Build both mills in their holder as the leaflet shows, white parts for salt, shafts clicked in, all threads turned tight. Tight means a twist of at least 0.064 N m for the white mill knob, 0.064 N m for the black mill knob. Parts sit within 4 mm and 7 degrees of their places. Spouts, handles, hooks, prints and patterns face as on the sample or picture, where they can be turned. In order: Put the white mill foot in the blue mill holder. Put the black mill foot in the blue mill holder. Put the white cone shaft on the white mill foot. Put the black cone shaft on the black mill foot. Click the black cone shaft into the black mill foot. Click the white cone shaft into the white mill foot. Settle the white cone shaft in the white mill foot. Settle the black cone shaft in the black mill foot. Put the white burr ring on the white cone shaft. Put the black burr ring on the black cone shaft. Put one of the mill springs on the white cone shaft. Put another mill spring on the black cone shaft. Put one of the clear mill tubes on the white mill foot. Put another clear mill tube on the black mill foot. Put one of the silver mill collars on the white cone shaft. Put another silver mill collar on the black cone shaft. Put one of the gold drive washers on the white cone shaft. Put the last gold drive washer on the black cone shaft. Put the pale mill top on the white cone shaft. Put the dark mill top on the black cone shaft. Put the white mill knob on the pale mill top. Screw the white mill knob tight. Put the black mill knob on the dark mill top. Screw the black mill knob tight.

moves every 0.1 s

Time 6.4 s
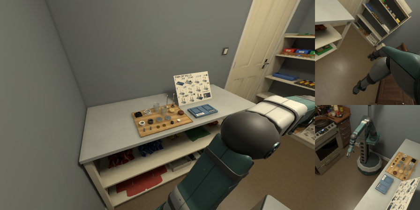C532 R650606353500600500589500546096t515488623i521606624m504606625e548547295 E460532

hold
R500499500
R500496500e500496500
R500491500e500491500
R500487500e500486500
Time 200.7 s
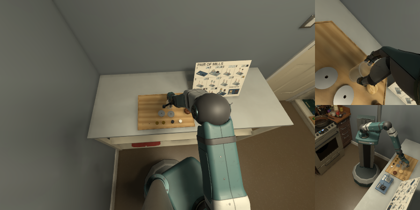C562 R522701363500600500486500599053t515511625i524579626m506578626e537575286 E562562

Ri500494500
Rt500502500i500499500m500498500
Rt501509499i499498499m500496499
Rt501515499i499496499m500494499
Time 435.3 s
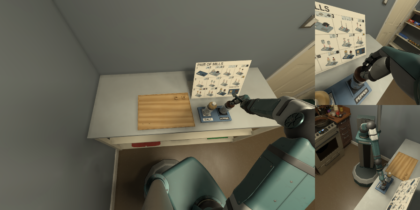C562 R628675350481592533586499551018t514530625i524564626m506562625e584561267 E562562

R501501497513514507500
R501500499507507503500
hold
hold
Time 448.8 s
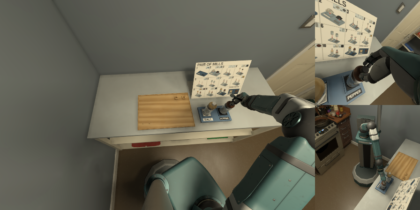C562 R628675351492599508564499577028t515524624i524567626m507567625e584561268 E562562

R495500503481455473500i500503500
R494500502486456471500t500501500i500501500
R494501500491461471500
R494501499495467473500
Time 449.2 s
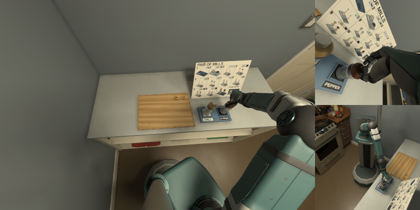C562 R627675351533594497509500600029t515525624i524569626m507569625e581561269 E562562

R496501499498477479500
R497501499499486486500
R499501499500493493500
hold
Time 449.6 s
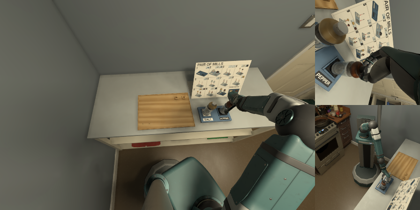C562 R627675351550587504491501600029t515525624i524569626m507569625e580560270 E562562

hold
Rt500504500i500493499m500495500
hold
Rt500504500i500494500m500495500
Rt500501500i500495500m500495500
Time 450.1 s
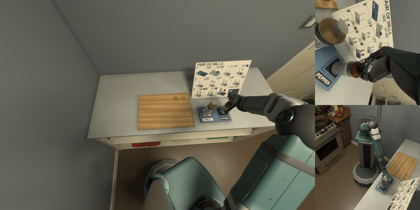C562 R627675351549587504491500600022t516527624i524563625m507564625e580560270 E562562

Rt500499500i499501500m500495500
Rt500501500i499498500m500499500
Rt500507499i499497499m500499499
Rt500506499i500497499
R500500500500501501500t500506499i500497499
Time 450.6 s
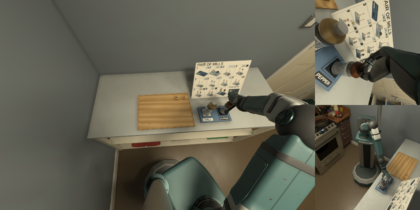C562 R627675351549587504491500600020t515528625i524562626m507563626e580560270 E562562

R501499500500504505500m499498499
R502499500500509509500
R504498501501518517500t500504499
R505498501503527524500
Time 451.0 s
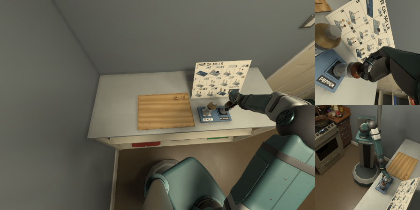C562 R627675351537593498505500600020t515528624i524562626m506563625e581561269 E562562

R506498500507536528500
R506498499512541529500
R505499497517544528500
R504500495521544526500t502505499i499496499m500498499
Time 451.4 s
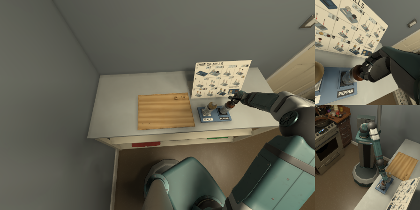C562 R628675351496600504559499581019t514528624i524562625m506563625e583562268 E562562

R503501494523539522500t502506499
R502501494523532517500
R501501496518522511500t502504499
R501500497513514507500m501499500
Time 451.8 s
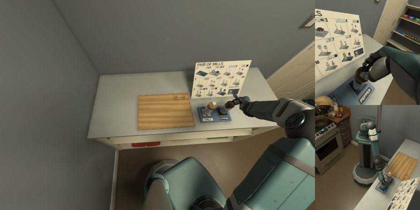C562 R628675350480590540589499545018t515529624i524562626m506562625e584561267 E562562

R501500498507507503500
R500500499
hold
hold
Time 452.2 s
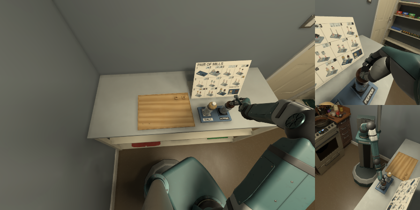C562 R628675350480586546592499540019t515528624i524562626m507562625e585561267 E562562

R500499501496496498500t501502499i500498499
R500499502491491496500t499500500i500499500m499500500
R499499504484482491500t500498500i500502500m500502500
R498498505479473487500t500496500i500505500m500505500
